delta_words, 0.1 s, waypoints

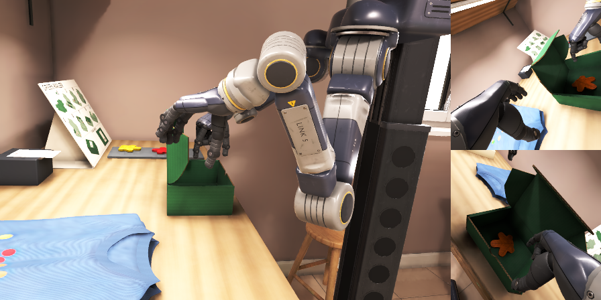R -25 219 878, 0 100 0, -85 0 -53, 54, tips 15 -1 125, 15 94 125, 6 43 74, -10 40 66, -21 39 59. L -54 138 577, -25 95 18, 78 31 -54, 78, tips 15 0 125, 21 -93 126, 4 -93 126, -12 -94 121, -27 -93 108. Base. Camera 331, 2 23 97, 100 -7 0

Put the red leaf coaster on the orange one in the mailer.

R left 2 down 1 away 28 cw 2 open 1t500500500i500500500m500500500l501500500 L right 0 tipaway 0 close 1t500500500i500501500m500500500r500501500l500498500 B500500500
